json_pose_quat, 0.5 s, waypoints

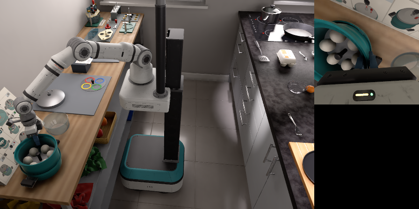R 515 534 95, -7 13 -99, 43 -89 -15, 13. Base. Camera -191 1341 1106, 9 -75 -66, -99 -11 -1
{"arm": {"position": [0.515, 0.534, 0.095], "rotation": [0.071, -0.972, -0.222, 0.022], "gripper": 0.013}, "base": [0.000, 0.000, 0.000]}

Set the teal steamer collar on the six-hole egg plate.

{"arm": {"position": [0.514, 0.534, 0.095], "rotation": [0.076, -0.972, -0.222, 0.023], "gripper": 0.029}}
